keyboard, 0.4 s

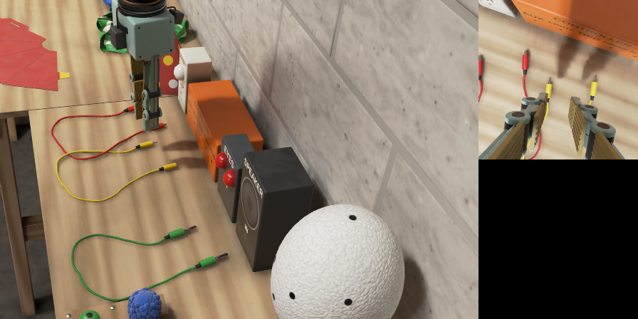R -122 808 1156, 3 100 0, 48 -1 -88, 34. Camera 912, 5 62 78, 100 -9 0

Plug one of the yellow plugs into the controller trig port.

> a9 f28 w12
